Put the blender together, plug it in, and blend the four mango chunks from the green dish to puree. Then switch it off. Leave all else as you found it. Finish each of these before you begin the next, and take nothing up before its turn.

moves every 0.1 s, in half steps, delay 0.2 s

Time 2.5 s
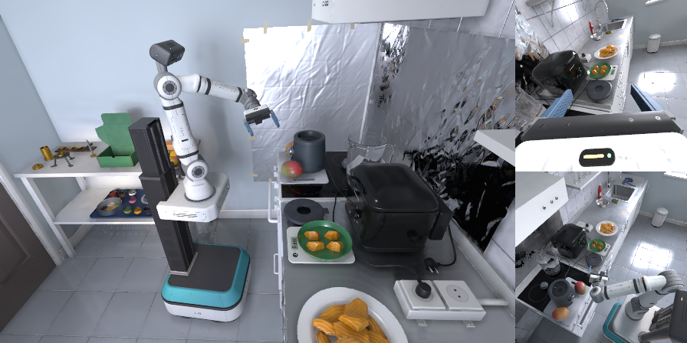C532 R505611517534537413406517471110e406560527

hold
R500496500
R500486500e500486500
R500472500e500472500
R500460500e500460500
R500452500e498458500
R500448500e498456498
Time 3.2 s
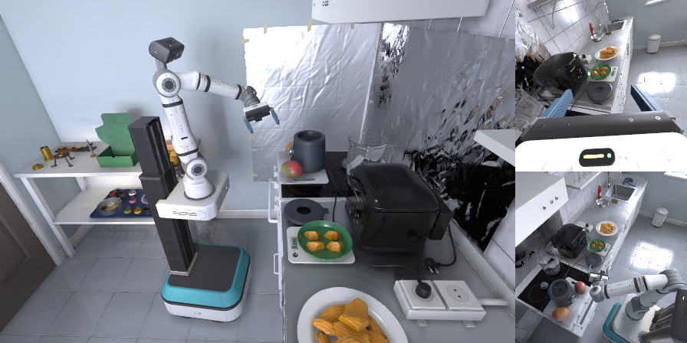C532 R505606517534537413406517471110e406558527

R500452500e500456500
R500454500e500456500
R500456500e500456500
R500456500e500456500
R500458500e500456500
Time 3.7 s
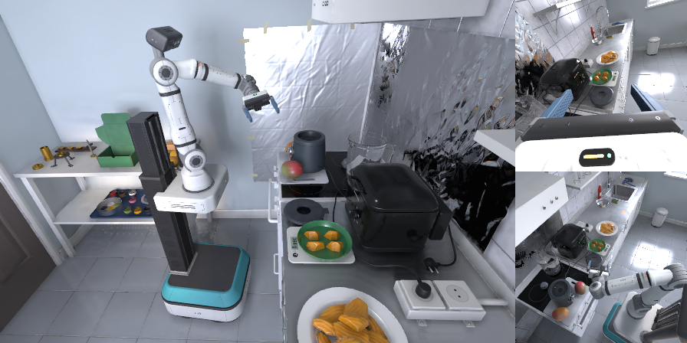C532 R505594517534537413406517470110e406546527

R500458500e500456500
R500458500e500456500
R500454500e500456500
R500456500e500456500
R500458500e500456500
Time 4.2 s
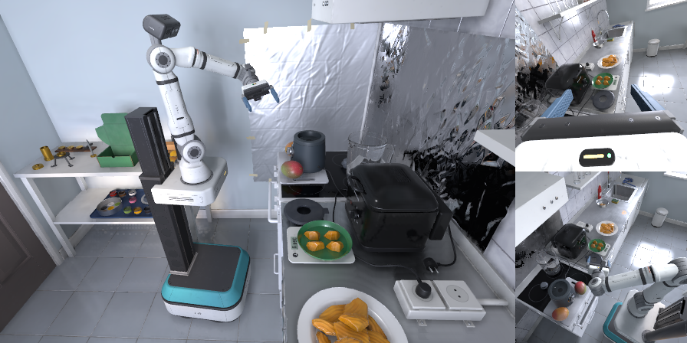C532 R505582517534537413406517470110e405535527

R500466500e502456502
R500476500e504462502
hold
hold
R500498500
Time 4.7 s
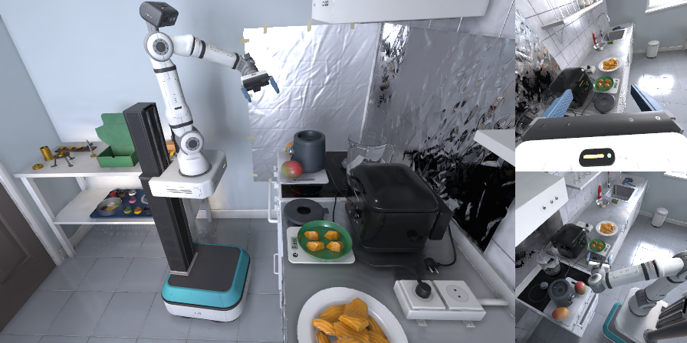C532 R505574517534537413406517471110e406524527

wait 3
B500500498
B500500496
B500500492
B500500487
B500500482
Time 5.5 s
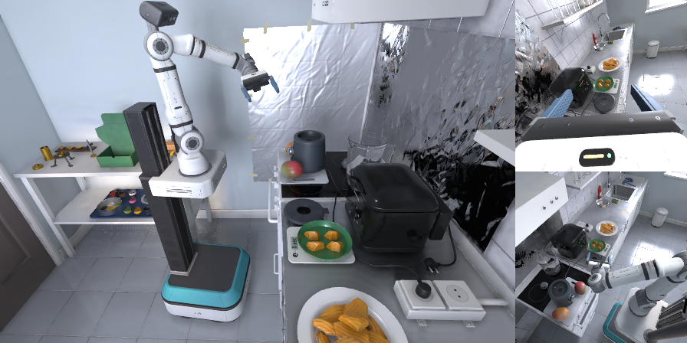C532 R505573517534537413406517471110e406523527

B500500479
B500500476
B500500474
R500500498 B500500473
B500500473
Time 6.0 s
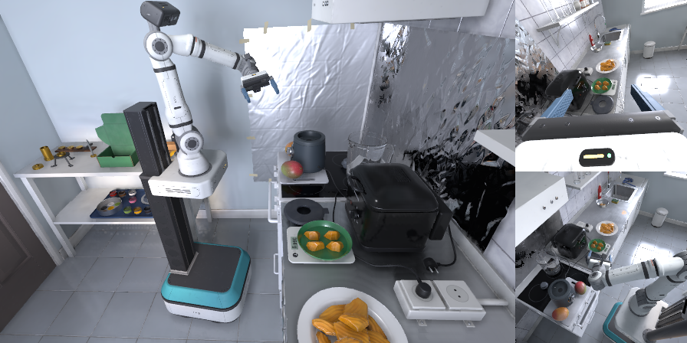C532 R504573513530537412405517474110e406523527

B499500474
B499500475
B500500478
B500500481
B500500484
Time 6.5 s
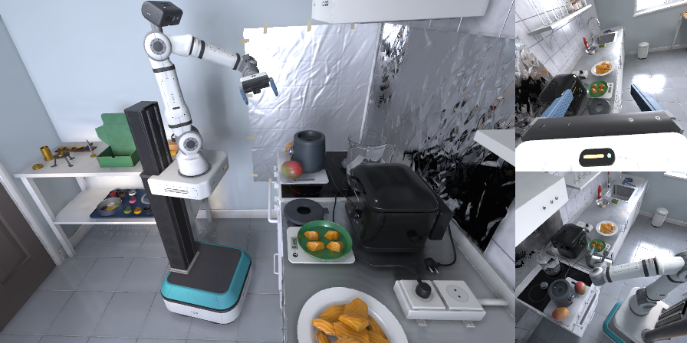C532 R502573507525537411404517480110e405523527

R500500502
hold
hold
hold
hold
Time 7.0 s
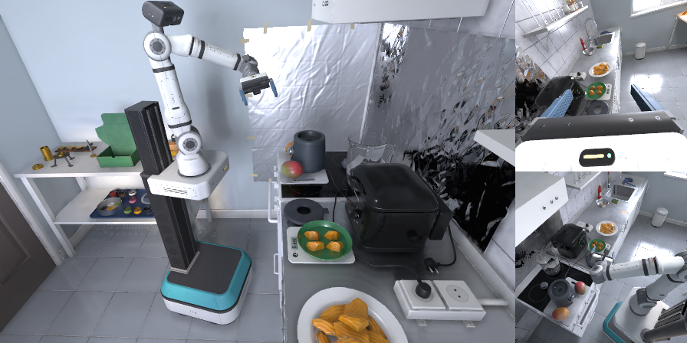C532 R502574505523537410403517482110e405523526

B500500500
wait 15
E507502
E523507
E549514
E578522
E607530
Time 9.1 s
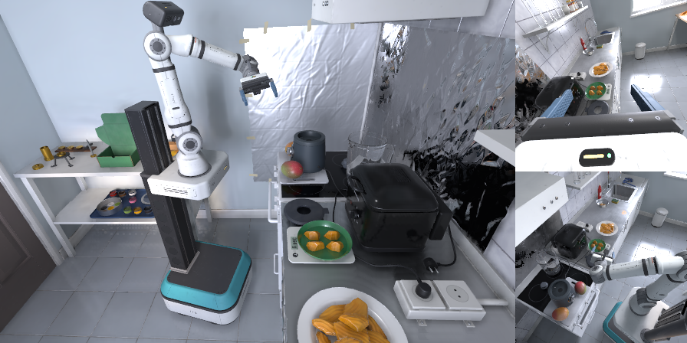C532 R502574505523537410403517482110e405523526

E632537
E652543
E666547
E674549
E675550
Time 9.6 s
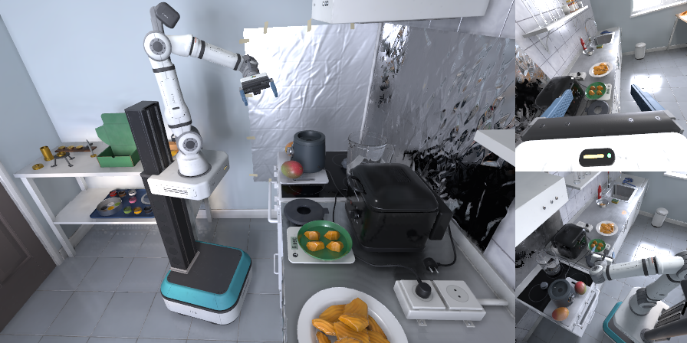C532 R502574505523537410403517482110e405523526

E669548
E657545
E639540
E616533
E588525
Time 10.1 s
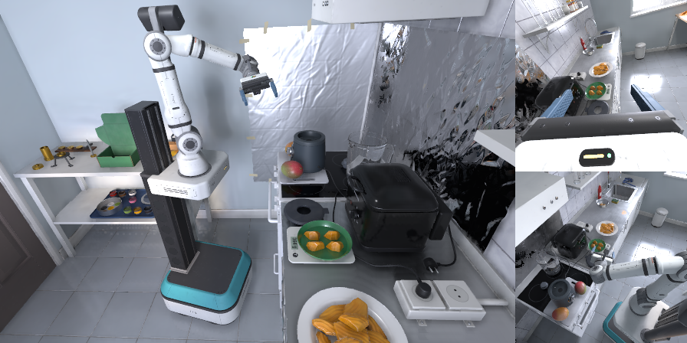C532 R502574505523537410403517482110e405523526

E557516
hold
hold
hold
hold
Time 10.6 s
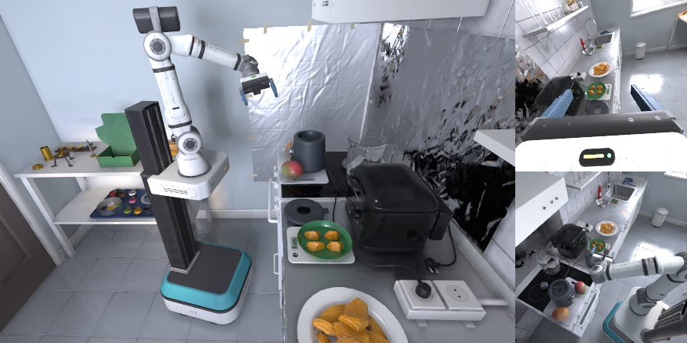C532 R502574505523537410403517482110e405523526

hold
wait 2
B504500500
B514500500
B525500500
B530500500
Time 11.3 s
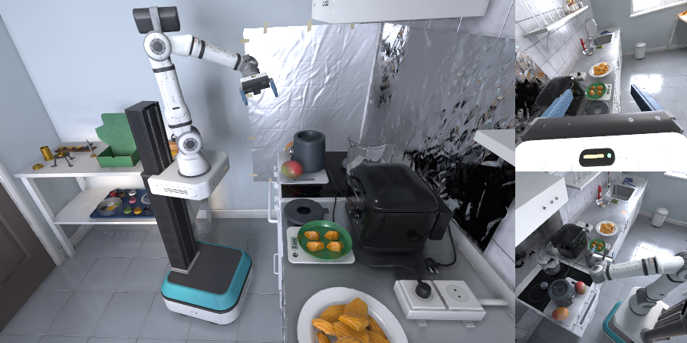C532 R503573504523537410403517482110e406523526

B527500500
B518500500
B508500499
B502500495
B500500487
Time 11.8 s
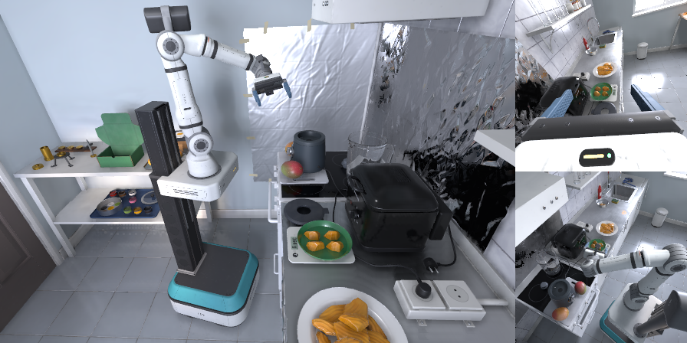C532 R515574501523537410403517482110e417523523

B500500476
B500500465
R500500498 B500500455
B500500445
B499500436
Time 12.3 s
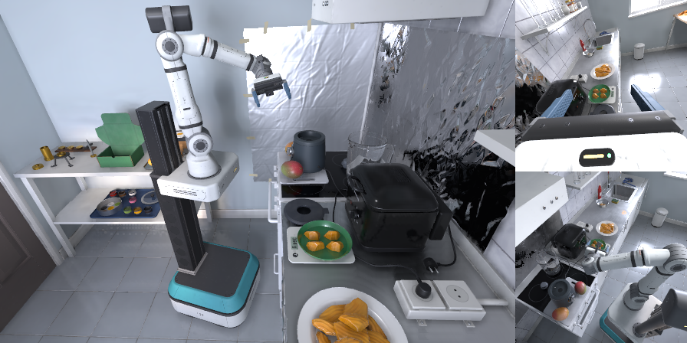C532 R514573496519537409402517487110e418523523

R498500498 B499500427
B499500419
B500500410
B499501402
B499501396
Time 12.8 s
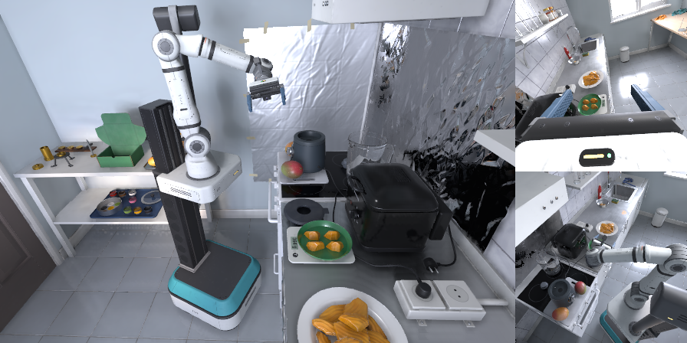C532 R506573479503537407402517503110e416523522

B500501391
R500500500500502500500 B501500385
R500502492 B500503383
B497505381
B500500385
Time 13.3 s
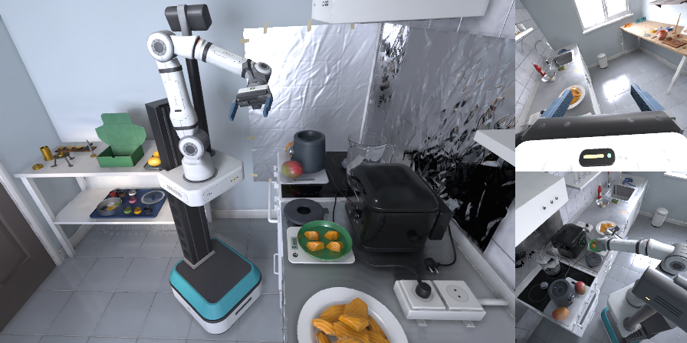C532 R488574454477537410406517531110e414523521

B502499384
B500503385
B500503385
B503498392
B501501394
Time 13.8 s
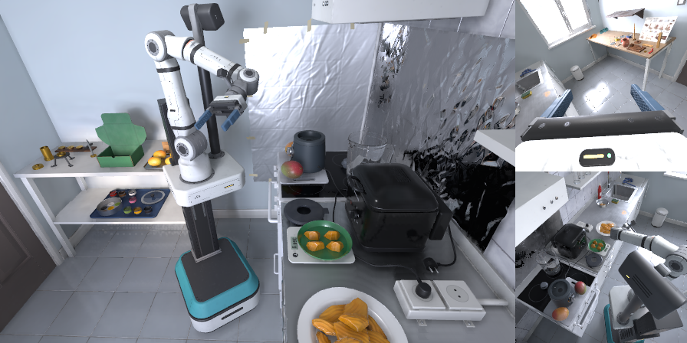C532 R461573438449537422422517560110e412523523

B498505399
B501499407
B502497410
B500501416
B500501420
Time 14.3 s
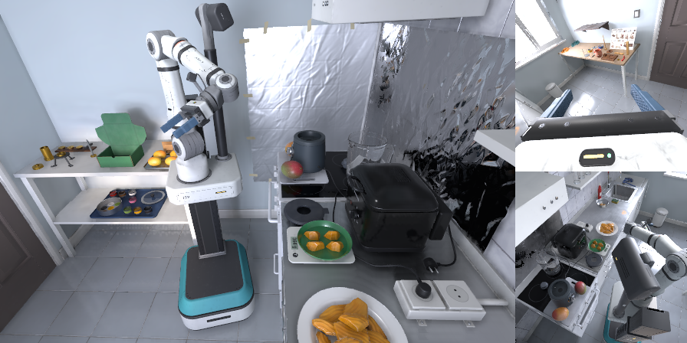C532 R429573426428537441443517581110e409523523

B502497429
R485504485 B501498432
B499501439
B501498448
R497502497500498500500 B501497455
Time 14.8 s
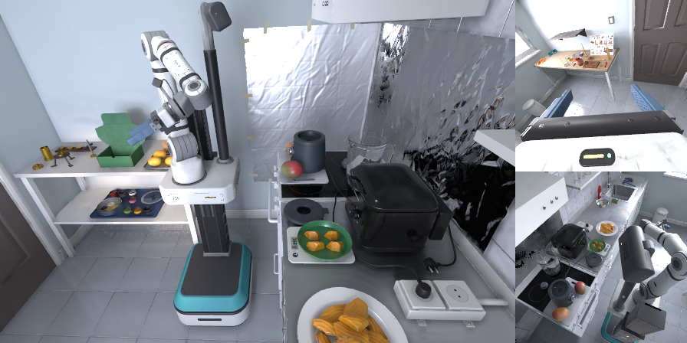C532 R407574425417537458462517591110e408523525

B500499463
R509498505 B500499471
hold
R495502496 B504498488
R500500500 B514498492
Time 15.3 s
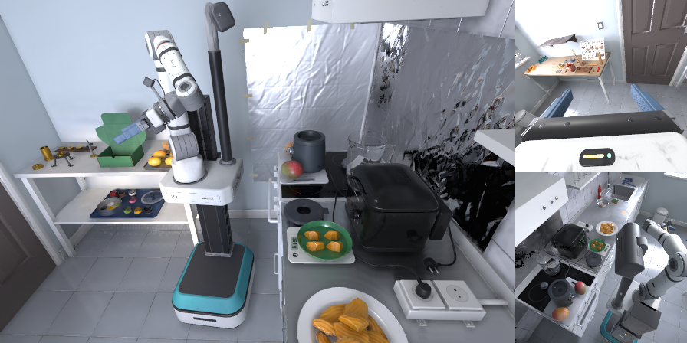C532 R398573427414537466470517594110e407523526

B526498495
R498502491 B535499500
B541500503
B543500503
B540500503
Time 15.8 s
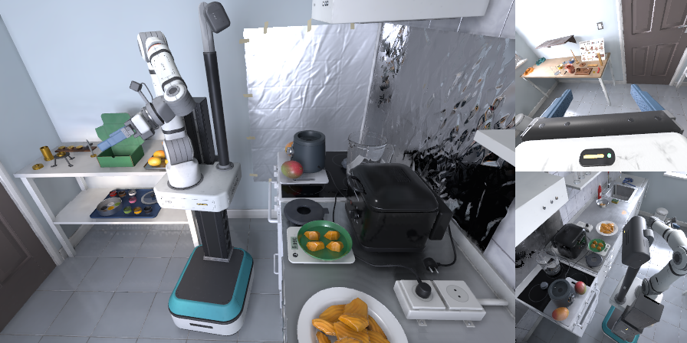C532 R393574415413537468472517595110e405523516

B534500503
B524500502
B512500503
B504500505
B502500511
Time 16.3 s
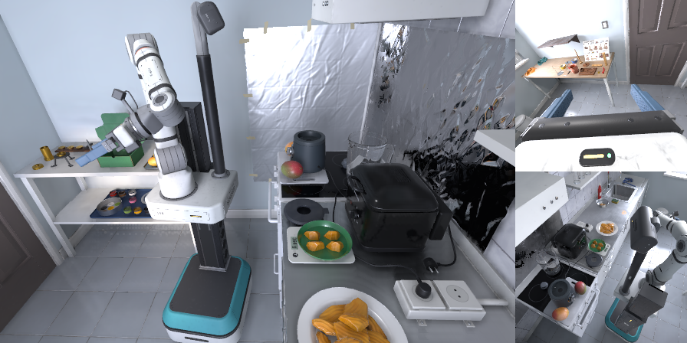C532 R390574398413537468472517595110e402523498

B503500519
B504500527
B505500536
R501500503 B506500546
B508501554
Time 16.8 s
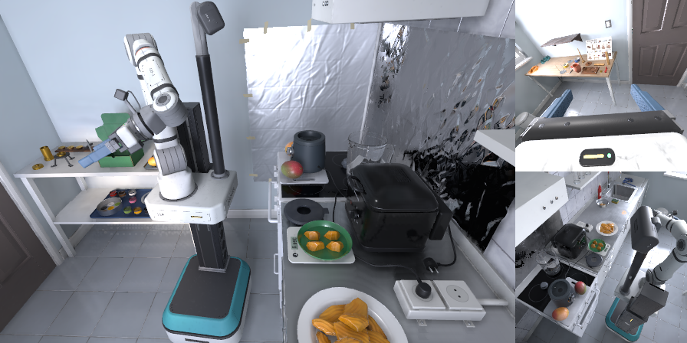C532 R394574396414537465469517594110e402523496

B509500563
B510500572
B511501580
R503500499 B513501589
R504500497 B513501597
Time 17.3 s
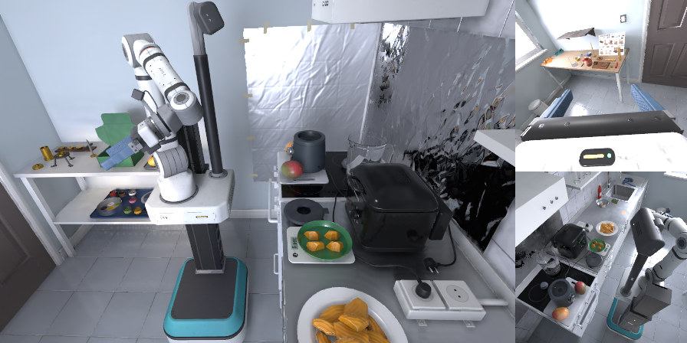C532 R408574391420537453456517588110e403523491

B514501604
B515502609
R503500500500498500500 B517503614
B515501616
B515502622
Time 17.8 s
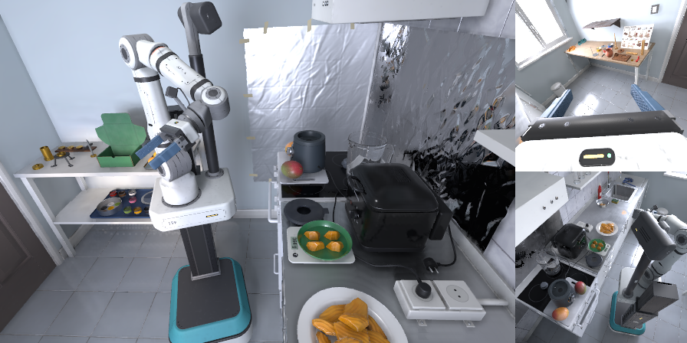C532 R436573387434537435436517575110e405523483

B519506622
R516504497 B519505618
B515499610
B517502616
B520507612
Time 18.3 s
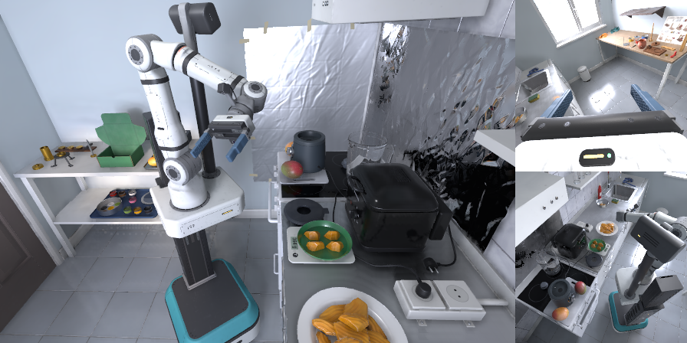C532 R473574393458537417415516550110e411523474

B515500604
B514498609
B517504608
B516504604
B512498594
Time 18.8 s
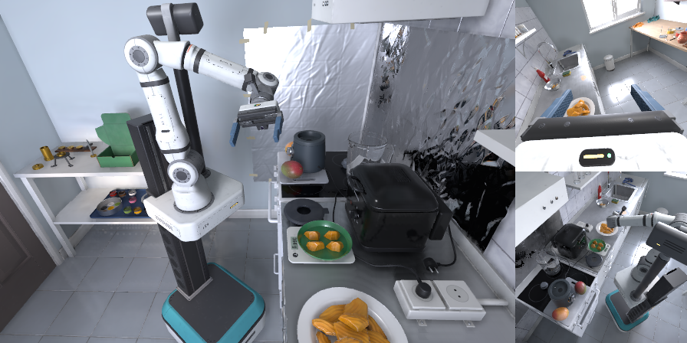C532 R500572410489537408404518519110e419523468

R472492490 B514500598
B516505593
B512500586
B510498583
B511502578
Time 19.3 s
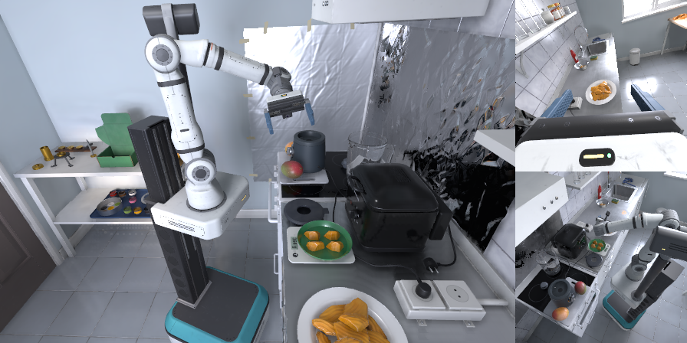C532 R527574434513537408402516492110e430523465

B511503572
B508499564
R486496487 B508500562
B508502555
B506501547
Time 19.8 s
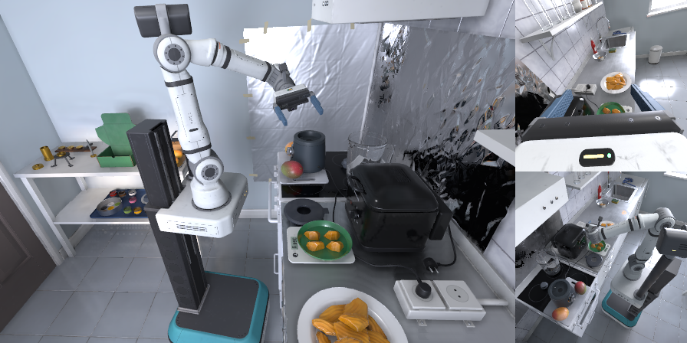C532 R534573451531537413405517473110e436523464

R502500501500502500500 B504499538
R491496490 B504500531
B502501523
hold
R494498493
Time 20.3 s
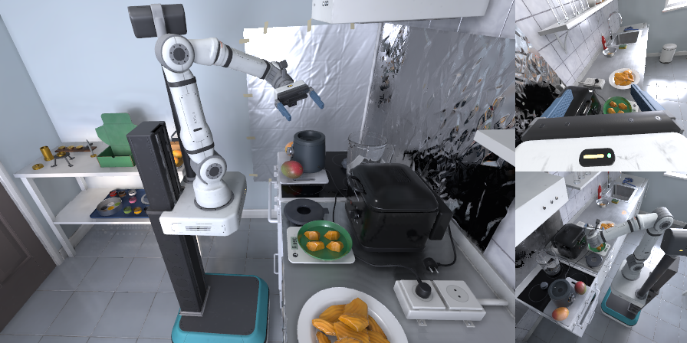C532 R539573462540537416408517464110e440523464

hold
hold
hold
hold
hold
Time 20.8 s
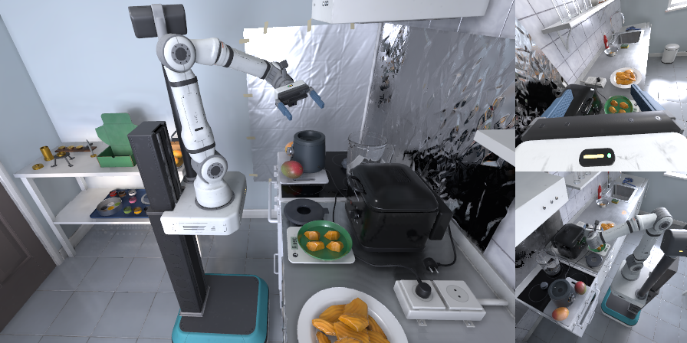C532 R540574463541537417409517463110e440523464

hold
hold
hold
B500500500
E491498
E473494
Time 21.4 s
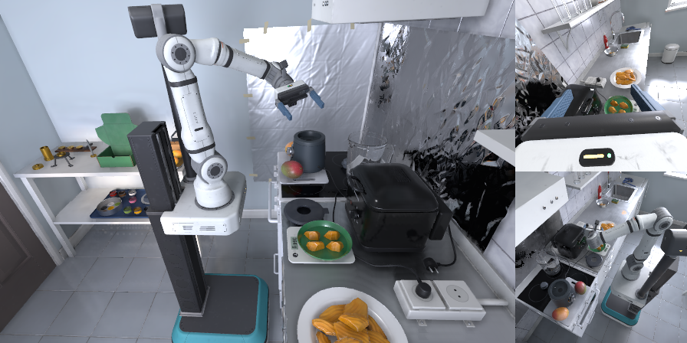C532 R539574463541537417409517463110e440523464

E448487
E420481
E393474
E368469
E348464
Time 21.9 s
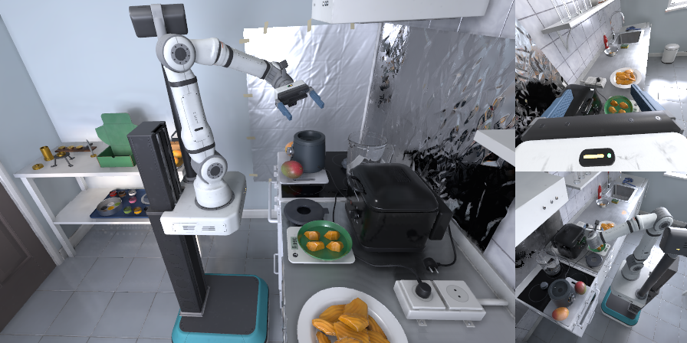C532 R539574463541537417409517463110e440523464

E334461
E325459
E322458
E324458
E333460
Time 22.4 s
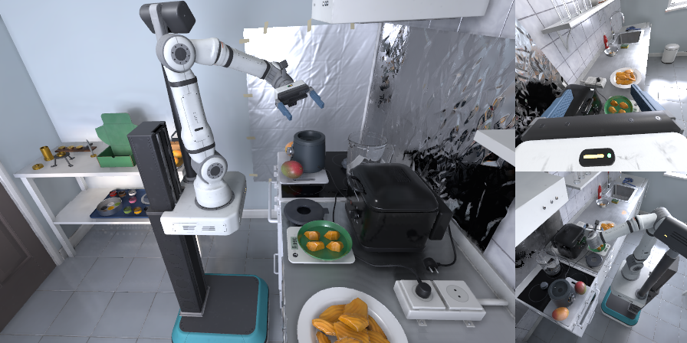C532 R539574463541537417409517463110e440523464

E348464
E367469
E391474
E419481
E449488
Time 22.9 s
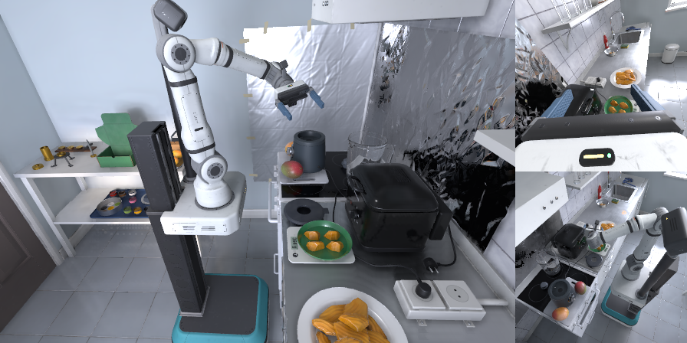C532 R539574463541537417409517463110e440523464

hold
hold
hold
hold
hold
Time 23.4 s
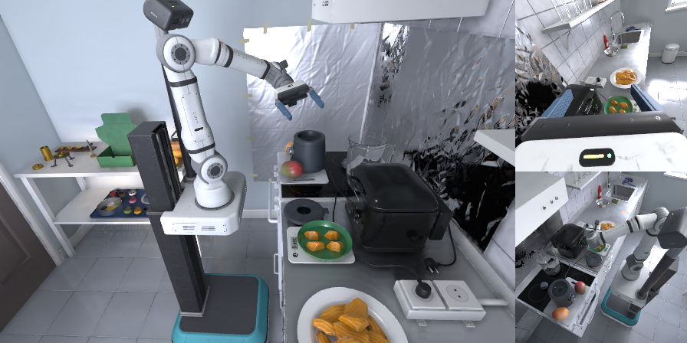C532 R539574463541537417409517463110e440523464

hold
R520510523501494504493
R541522548501486508477
R561530573504478513500
R571534583505472515467
R574534591505466519500
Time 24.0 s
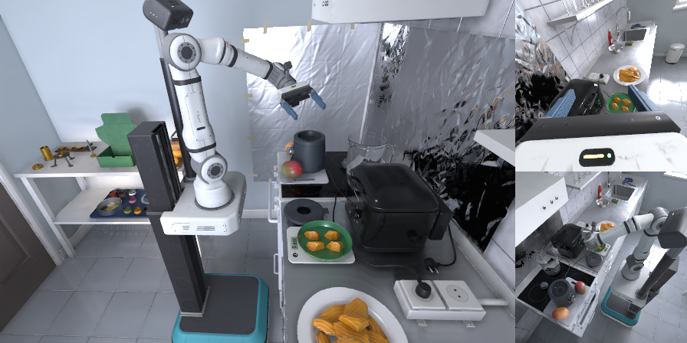C532 R545577470545539420411514457096e444523467

R575534595506462523463
R575534597508456525500
R573534597508454525480
R571534598509452527500
R572534599507452527500
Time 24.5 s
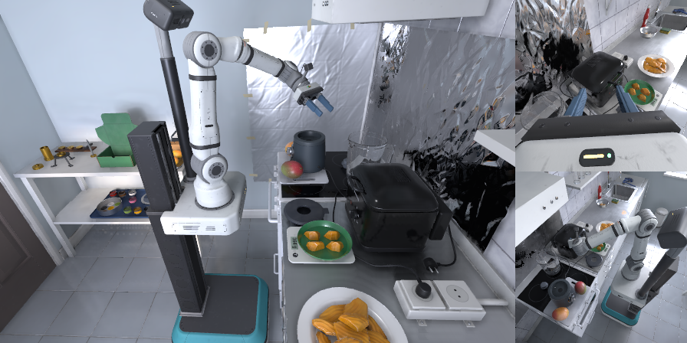C532 R564586494559554440428501431051e457523476

R573536597509452527500
R571538598509452527500
R571538596509452527500
R571542594508454525500
R572546589508458523500
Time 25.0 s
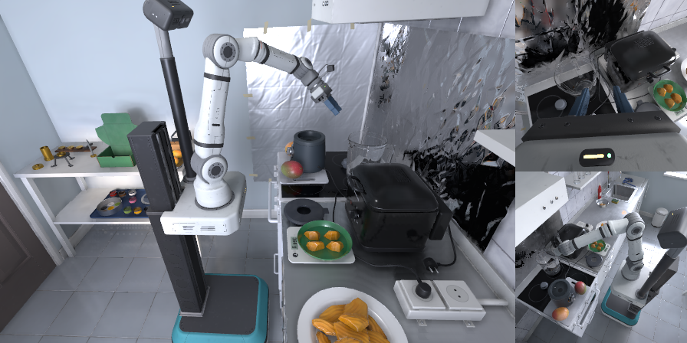C532 R582596519562572469463492407044e470526485

R571552583506462521500
R570560569505466519500
R566566552505472515500
R551562528504482510500
R536550510503490504500
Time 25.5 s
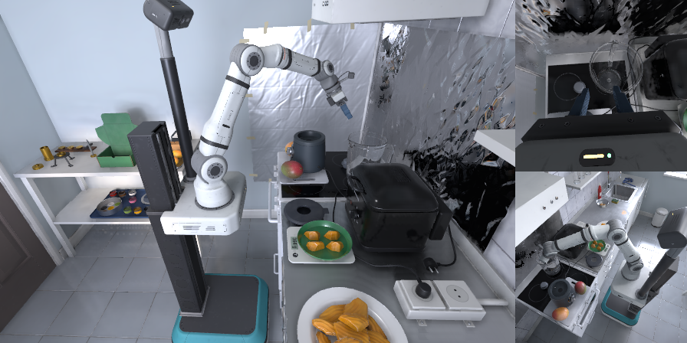C532 R601610540552585493498493400044e490535496

R516528501
hold
R500500498
hold
hold
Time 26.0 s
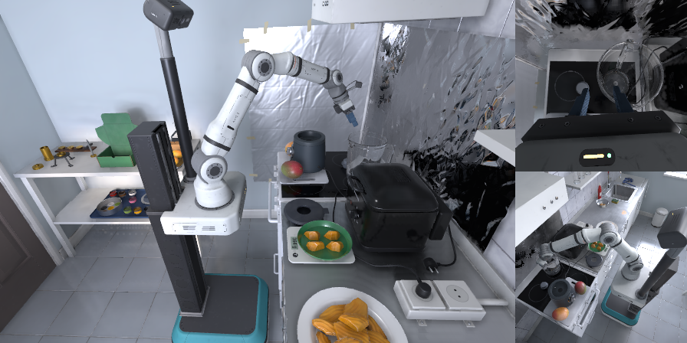C532 R607618543550586497504494400044e500541499

hold
R513522506
R526548510500500500493
R538566508
R541568501500500500486
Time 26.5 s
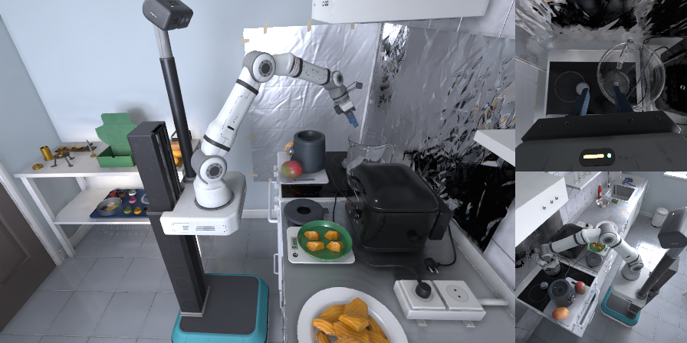C532 R608621543550586497504494400044e501542500

R538566498
R536562498502500500491
R532552499
R524540498
R512520500
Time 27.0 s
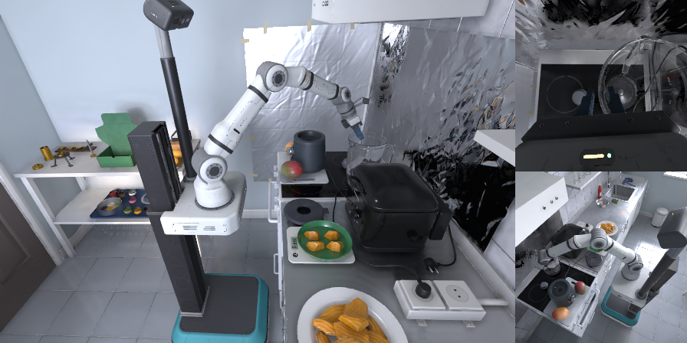C532 R618639543550587498504495400025e512552503

hold
hold
R498500498500500500474
hold
R500500500
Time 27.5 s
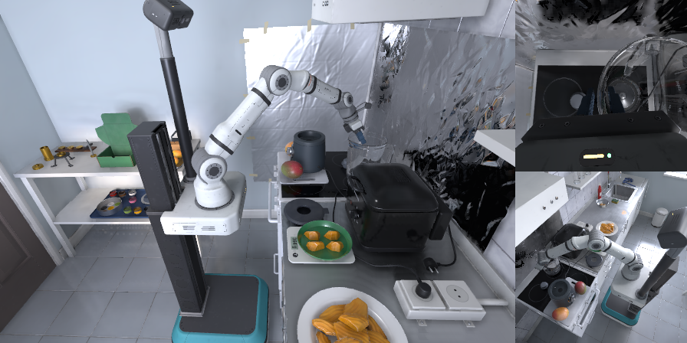C532 R621642543550587498504495400025e515555504

hold
hold
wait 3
R499478504
R499452504
R496414503498498498500
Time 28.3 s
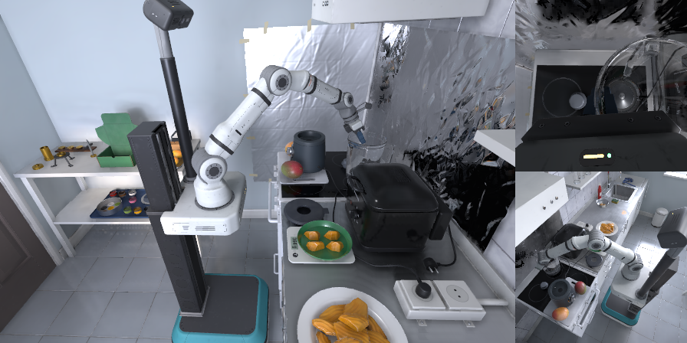C532 R621643543550587498504495400010e515555504

R490386500493494495500
R475366508493488493500
R461372519495486495500
R447382525495484495500
R436396531493482493500
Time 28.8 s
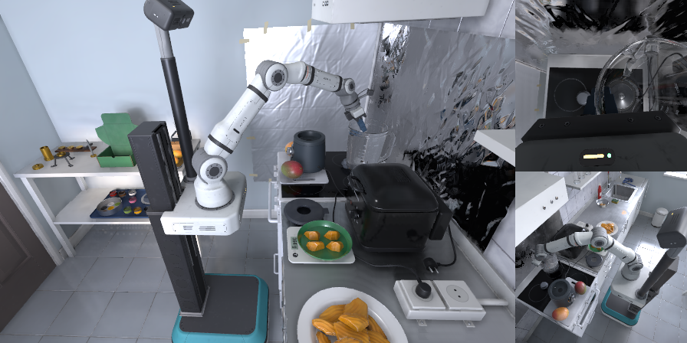C532 R619624544549587502508498400010e510549501

R427406539495478493500
R418414542495478493500
R412422543495478495500
R408428544495478495500
R405438549495478493500
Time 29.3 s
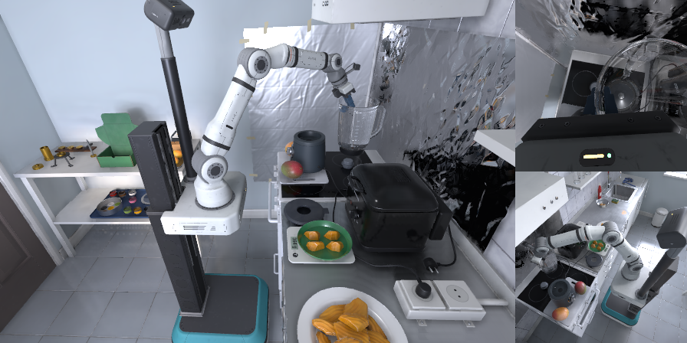C532 R603600554551585511524498403010e494538498

R403444549495478493500
R401450549495478493500
R399458550495478493500
R397468552497480492500
R397478552495482493500
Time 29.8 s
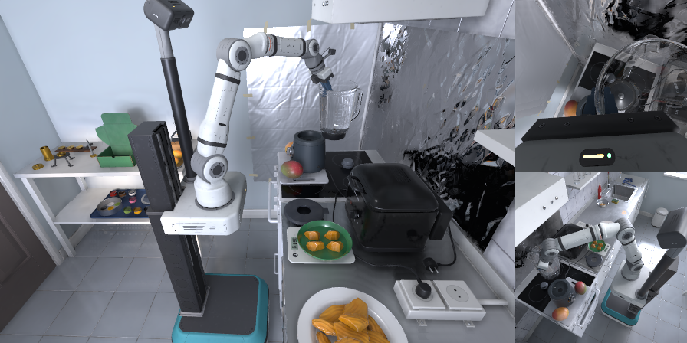C532 R579586567550584522543498410010e478530494

R403496549495484493500
R418512542495488493500
R445530525495492495500
R473536509493496495500
R491524497
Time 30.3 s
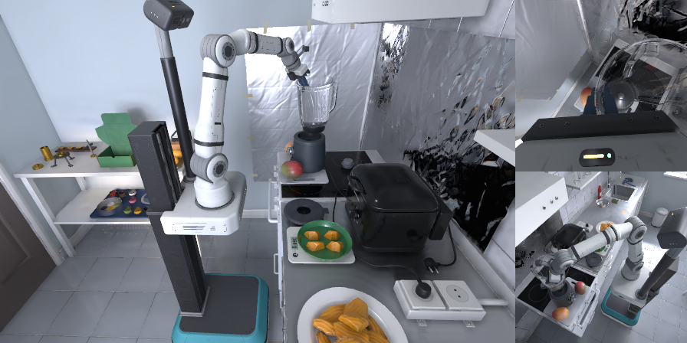C532 R554585581548582531556498417010e466526491

hold
R497488496
hold
R499490496495498493500
R499490494492498491500
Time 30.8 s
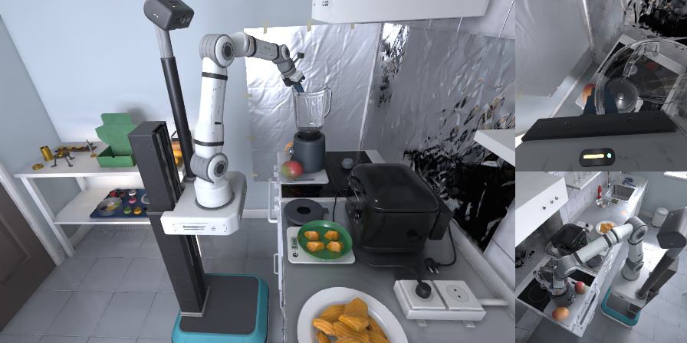C532 R551591583547583531558497418010e466526492

R498496498
R495506507491500493500
R495514509493500493500
R499512504492500491500
R497506496
